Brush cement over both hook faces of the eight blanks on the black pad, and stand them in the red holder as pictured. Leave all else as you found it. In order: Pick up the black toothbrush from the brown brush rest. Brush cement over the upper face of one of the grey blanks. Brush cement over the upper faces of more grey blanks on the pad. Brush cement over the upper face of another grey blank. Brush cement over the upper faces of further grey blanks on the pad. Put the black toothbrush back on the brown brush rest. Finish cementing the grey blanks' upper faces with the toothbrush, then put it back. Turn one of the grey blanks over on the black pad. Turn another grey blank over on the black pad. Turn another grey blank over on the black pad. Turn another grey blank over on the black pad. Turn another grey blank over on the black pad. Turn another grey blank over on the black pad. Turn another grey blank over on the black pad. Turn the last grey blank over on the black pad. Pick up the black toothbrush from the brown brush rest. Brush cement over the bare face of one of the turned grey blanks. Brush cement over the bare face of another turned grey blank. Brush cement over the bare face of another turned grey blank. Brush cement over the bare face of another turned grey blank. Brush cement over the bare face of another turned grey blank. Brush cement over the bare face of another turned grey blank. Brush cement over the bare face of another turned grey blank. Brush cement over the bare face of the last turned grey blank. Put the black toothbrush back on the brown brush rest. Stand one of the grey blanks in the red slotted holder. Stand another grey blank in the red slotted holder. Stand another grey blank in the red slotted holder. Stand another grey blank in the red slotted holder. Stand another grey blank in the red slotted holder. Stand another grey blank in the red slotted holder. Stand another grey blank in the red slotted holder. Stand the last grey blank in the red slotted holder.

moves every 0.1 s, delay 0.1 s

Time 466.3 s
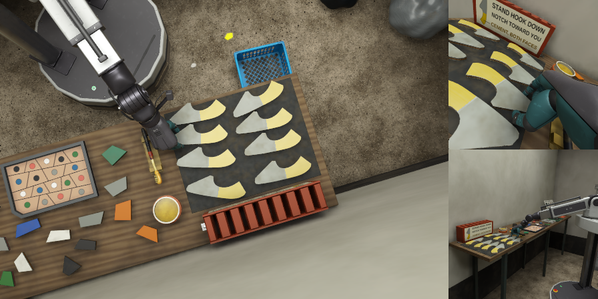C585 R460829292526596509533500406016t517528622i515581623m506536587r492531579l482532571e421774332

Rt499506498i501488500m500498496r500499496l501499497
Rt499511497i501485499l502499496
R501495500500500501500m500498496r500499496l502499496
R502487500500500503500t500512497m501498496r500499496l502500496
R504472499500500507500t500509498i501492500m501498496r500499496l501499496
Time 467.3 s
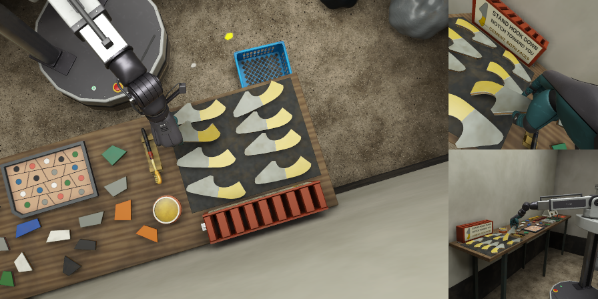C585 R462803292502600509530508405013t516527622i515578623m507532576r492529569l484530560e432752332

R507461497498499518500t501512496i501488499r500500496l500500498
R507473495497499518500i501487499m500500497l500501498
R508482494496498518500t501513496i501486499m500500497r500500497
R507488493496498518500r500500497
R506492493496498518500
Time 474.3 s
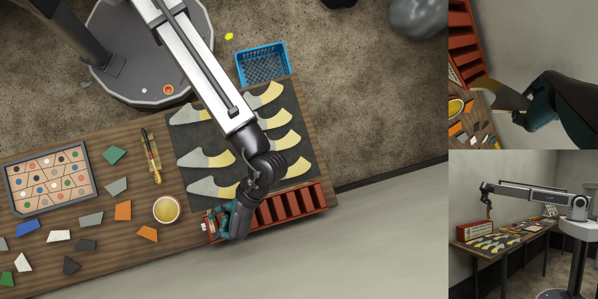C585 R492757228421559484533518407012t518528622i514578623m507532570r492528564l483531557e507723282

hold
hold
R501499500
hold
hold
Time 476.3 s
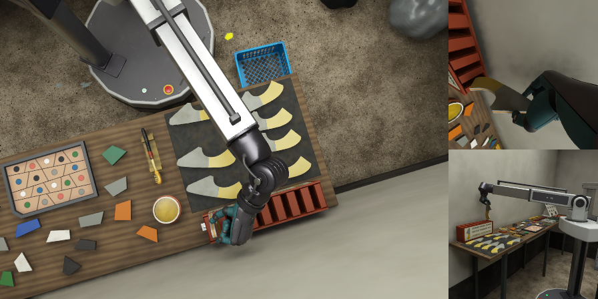C585 R492758227421560485532519407012t517527622i514577623m507532570r492528564l483531557e507723280

R500502500499500503500
R501508500499501502500
R501512499
R501509499
hold
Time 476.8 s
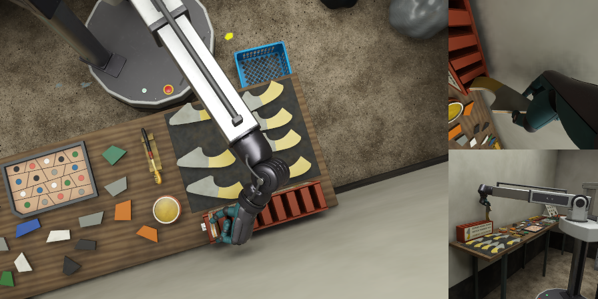C585 R492762227419557485531518407012t517528622i514577623m507532570r492528564l483531557e508727280

hold
hold
hold
R501508500
R502518499
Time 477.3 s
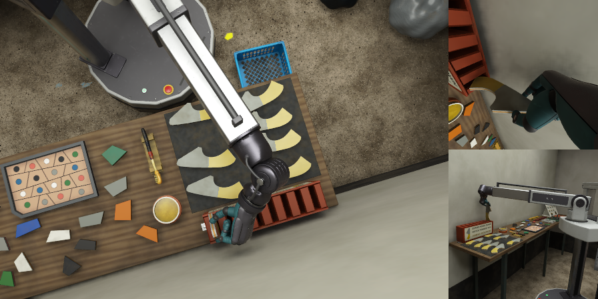C585 R492762227420557485531518407012t517528622i514577623m507532570r492528564l483531557e508727280

R502527499
R501533498500499500500
R501536497
R501536497
R502531497
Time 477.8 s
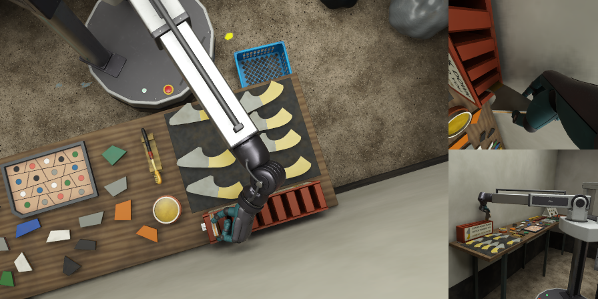C585 R493779225420557484532518407012t517528622i514577623m507532570r492528564l483531557e508740279

R502524498500500500500
R501518499
R501513499
R500507499
R500503500t500511497i502485499
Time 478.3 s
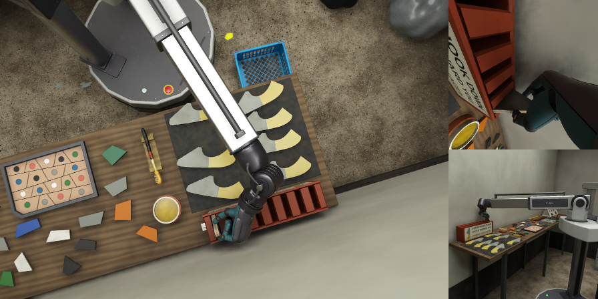C585 R493790224420557484532518407012t517529621i514579623m507532570r492528564l483531557e509751278

R500500501
hold
Rt500508498i501488500
R500499501t500502499i500496500
R500498501t500499500i500500499r500499500
R501497500i500501500r500499500
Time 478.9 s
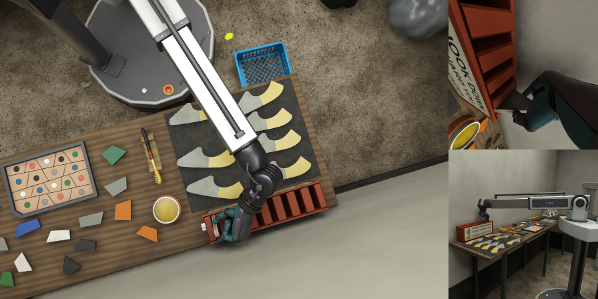C585 R493790224420557484532518407013t517529621i514580623m507532570r492528564l483531557e509752278

R502497501t500499500r500501500
R509493505t500498500r500501500
R515490510t500496500i500502500
R510491525t499490500i500506499m500500503r500500503l500500504
R499494540t499484501i501509499m500501506r499501506
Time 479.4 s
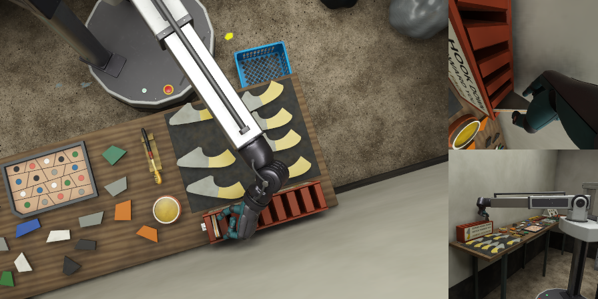C585 R497787228420557484532518407017t517525621i514583623m507532570r493528565l483531557e512749280

R490498548500501498500t499483500i501510498m500502511l500500508
R485502548501501495500t499486500i501508498m500502511l500499507
R483507540502502489500i500504499m499503509r500501503l500501507
R484510531503503484500i500501500m499503506r500501503l500501506
R485512521503504483500i500499500r500501503l500502504
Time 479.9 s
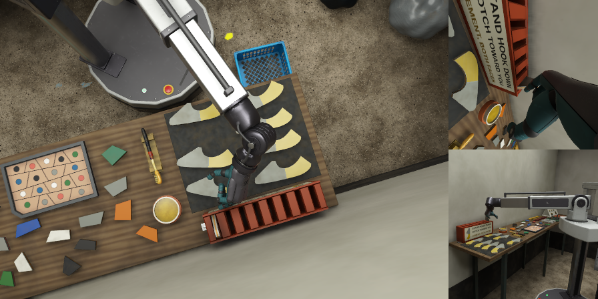C585 R491788251427567486532516407045t515505622i515594621m506535584r492530573l482531566e503747302

R487512515503504483500t500499500i500498501r499501503
R488512512503504482500i500498501r499501502l500501502
R488512510503503482500i500498501
R489513509502503482500r500500501
R489513509502503482500
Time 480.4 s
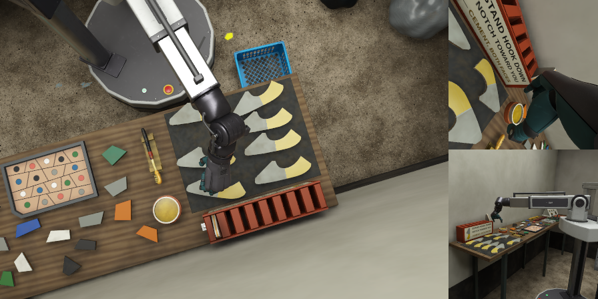C585 R484796259452588494531510405045t515504622i515592622m506536586r491532578l482532570e486746308

R489513509503503482500i500499500
R489513509503503482500
R489513508502504483500
R489513509502504483500
R489513509503503483500
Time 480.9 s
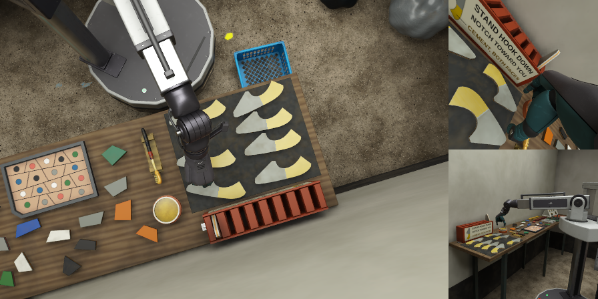C585 R479804265486599500527504404045t515504622i515591622m506536586r491531578l482532570e464750313

R488514509503503482500
R488515510503503482500
R487517511502503482500
R484522514502503484500
R482526517502503486500
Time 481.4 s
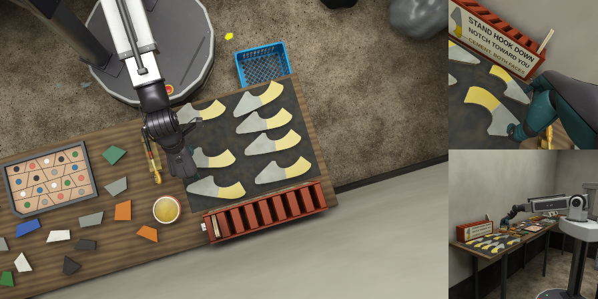C585 R472814271520598505522500402045t515504622i515591622m506536586r491531578l482532570e446760319

R484524515501502492500
R489518511
R495510507
R499504502
hold
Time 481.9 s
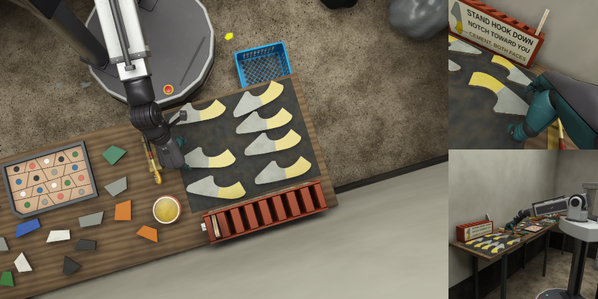C585 R467822276527596505521499402045t515504622i515591622m506536586r491531578l482532570e439767324

hold
R501500500
Rt501506501
Rt501512501
Rt501512501
Rt501511501
